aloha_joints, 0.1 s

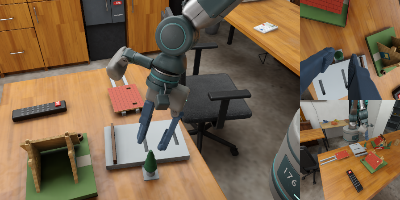R joints 20 22 114 28 31 85, 564 -129 139, 33 14 -93, 77 -61 18, 36. Torso joints 280. Base. Camera 689 296 608, -24 -74 -63, -95 31 0
[0.344, 0.387, 1.992, 0.485, 0.537, 1.480, 0.40, 0.280, 0.000, 0.000, 0.000]

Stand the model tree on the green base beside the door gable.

[0.345, 0.407, 2.001, 0.492, 0.511, 1.464, 0.40, 0.280, 0.000, 0.000, 0.000]
